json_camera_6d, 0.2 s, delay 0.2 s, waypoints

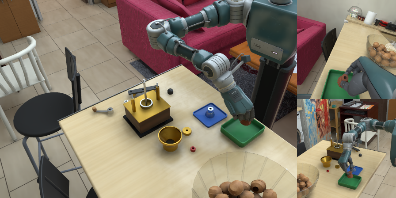R 352 60 950, 40 58 71, 35 62 -70, 5, tips 16 33 123, 15 62 124, 7 45 63, -10 43 56, -22 41 51. Camera 796, -7 -74 -67
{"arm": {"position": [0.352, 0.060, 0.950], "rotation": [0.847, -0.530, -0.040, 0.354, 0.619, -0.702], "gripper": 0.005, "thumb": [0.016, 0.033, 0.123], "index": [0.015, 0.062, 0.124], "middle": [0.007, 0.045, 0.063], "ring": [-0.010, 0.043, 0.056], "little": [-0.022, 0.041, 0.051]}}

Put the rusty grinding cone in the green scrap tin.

{"arm": {"position": [0.350, 0.065, 0.964], "rotation": [0.849, -0.527, -0.041, 0.350, 0.618, -0.704], "gripper": 0.000, "thumb": [0.020, 0.069, 0.105], "index": [0.023, 0.027, 0.106], "middle": [0.007, 0.044, 0.063], "ring": [-0.011, 0.042, 0.056], "little": [-0.021, 0.041, 0.051]}}
